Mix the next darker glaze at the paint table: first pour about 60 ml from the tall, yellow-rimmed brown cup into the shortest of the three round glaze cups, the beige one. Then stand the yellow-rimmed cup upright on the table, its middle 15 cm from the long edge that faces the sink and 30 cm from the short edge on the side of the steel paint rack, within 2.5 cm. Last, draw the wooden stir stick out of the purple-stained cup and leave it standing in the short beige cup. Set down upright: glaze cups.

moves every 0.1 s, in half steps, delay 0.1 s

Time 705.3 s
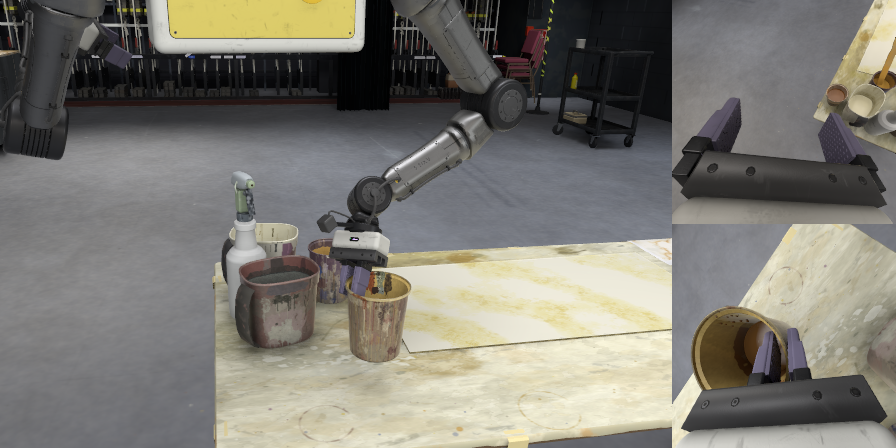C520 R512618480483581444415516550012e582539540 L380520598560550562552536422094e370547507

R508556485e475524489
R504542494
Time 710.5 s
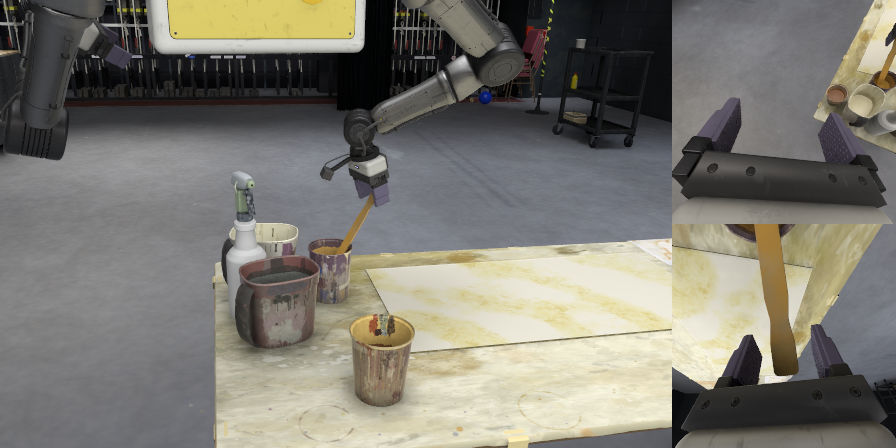C520 R529604581523596513451500587060e587516563 L380520598560550562552536422094e370547507

R503510501
R500504500500500500460
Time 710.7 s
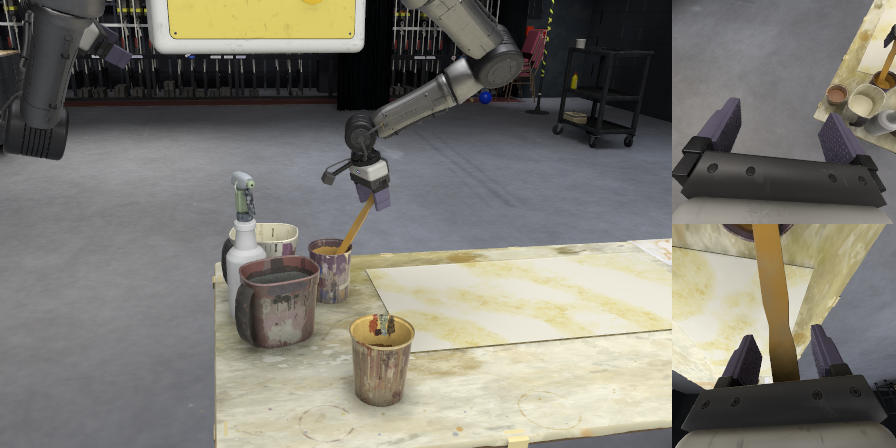C520 R529606582523596513451500587057e586517563 L380520598560550562552536422094e370547507

R500500500500500500460
R500500500500500500461
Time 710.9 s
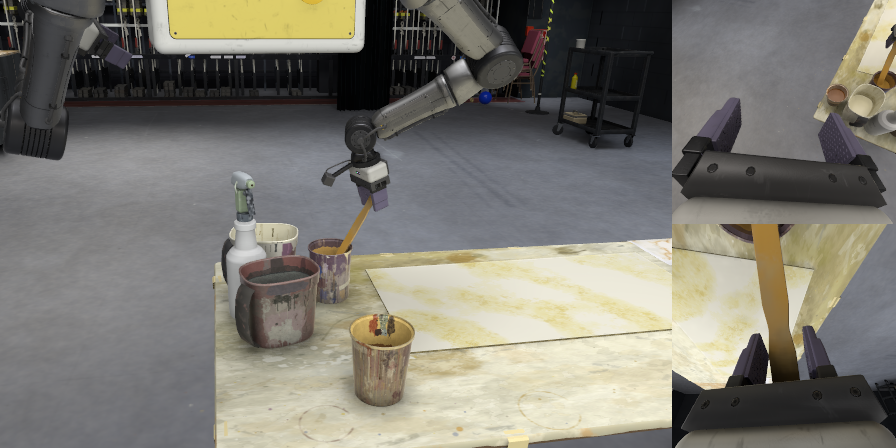C520 R529606582523596513451500587039e586517563 L380520598560550562552536422094e370547507

hold
hold
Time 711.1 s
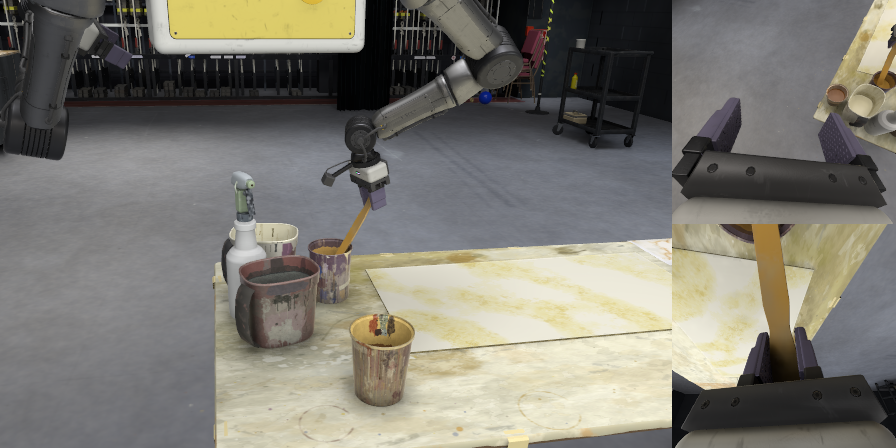C520 R529606582523597513451500587027e586517563 L380520598560550562552536422094e370547507

hold
R508480504
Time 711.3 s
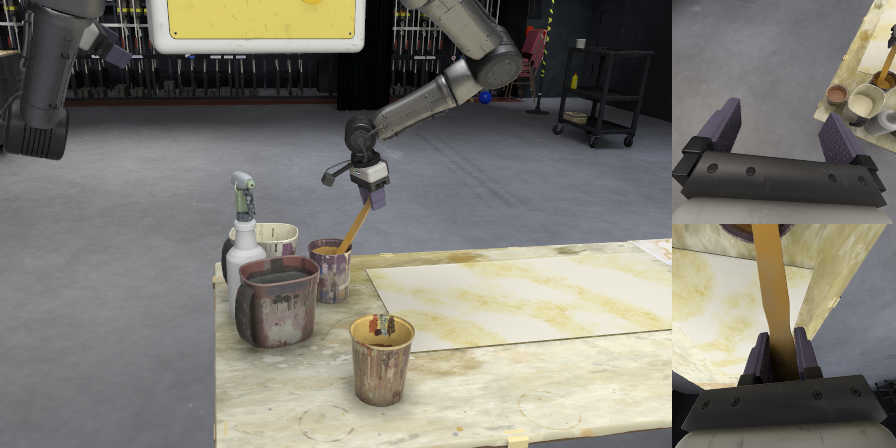C520 R529606582523597513451500587026e586517563 L380520598560550562552536422094e370547507

R513460508
R518440511
